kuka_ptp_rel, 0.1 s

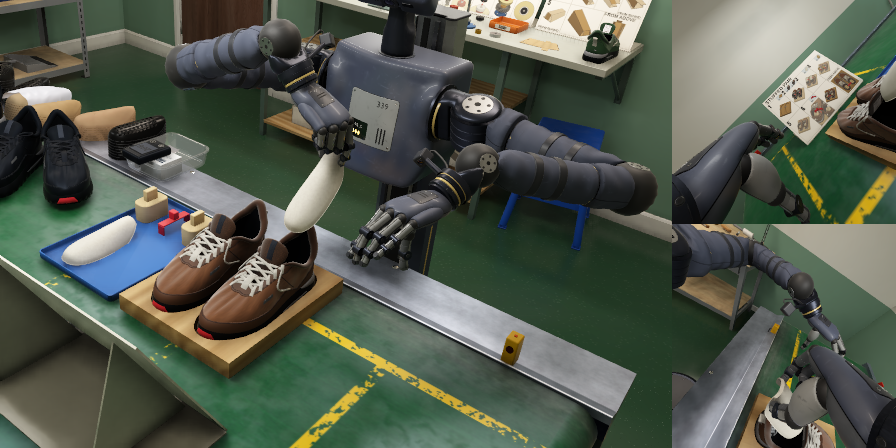R joints 98 13 -67 95 108 -77 2, 398 103 1073, -14 1 -99, 6 100 0, 18, tips 15 23 124, 15 66 125, 6 45 63, -10 42 56, -22 42 51. L joints 71 86 -60 128 62 -45 34, 520 301 1002, 44 -7 -90, -85 31 -43, 96, tips 15 12 123, 21 -106 124, 4 -106 125, -13 -107 122, -28 -104 102. Torso joints 580. Base. Camera 1322 759 1608, -71 -49 -51, -61 79 9

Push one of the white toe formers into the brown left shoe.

R: PTP_REL {A1 -1.64, A2 0.11, A3 -0.66, A4 -0.68, A5 -0.67, A6 0.39, A7 -1.42}
R: GRIP(2.8)
L: PTP_REL {A1 -0.03, A2 -0.13, A3 -0.03, A4 -0.15, A5 -0.03, A6 -0.02, A7 -0.07}
